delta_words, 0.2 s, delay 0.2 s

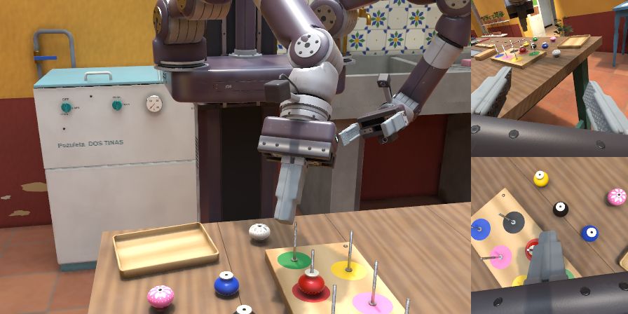R 62 277 583, -22 81 -55, -92 0 38, 0. L 267 297 1005, -62 7 -78, -71 39 59, 94. Camera 1221, 0 33 95, 100 1 0

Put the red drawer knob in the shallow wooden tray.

R right 14 down 2 near 1 tipaway 0 open 55 L right 0 tipaway 0
